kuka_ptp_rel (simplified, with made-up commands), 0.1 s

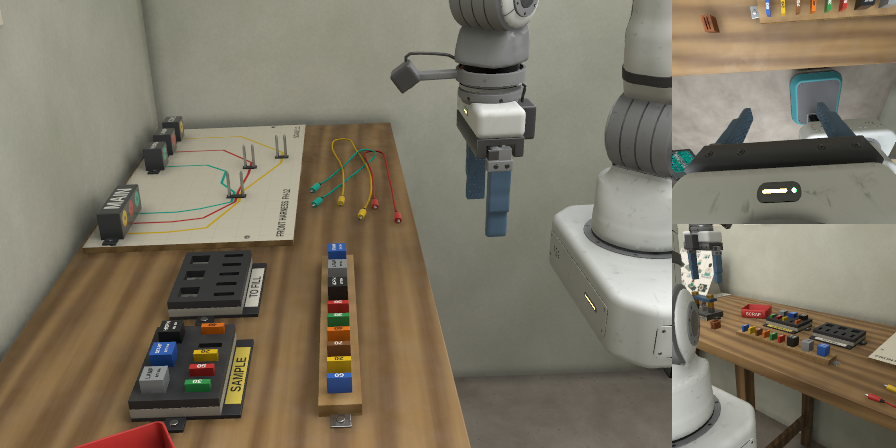R joints -41 4 118 0 58 41, 358 262 235, 0 0 -100, 0 -100 0, 93. Torso joints 453. Camera 533 1019 558, -2 -91 -41, -100 3 -4

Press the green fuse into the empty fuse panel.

PTP_REL {A1 2.85, A2 1.45, A3 -0.02, A4 0.05, A5 -1.33, A6 -2.34}
GRIP(52.9)
